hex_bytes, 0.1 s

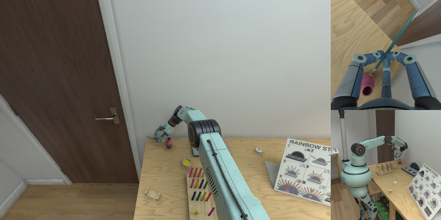R -54 684 628, -61 77 -19, -30 0 96, 4, tips 0 -12 147, 7 6 144, -6 6 145. Base. Head -15 35. Camera 787, 0 57 82, 100 0 0

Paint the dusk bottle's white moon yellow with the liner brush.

7F4809807800800800FFF800800800800800800800800800800800800800800
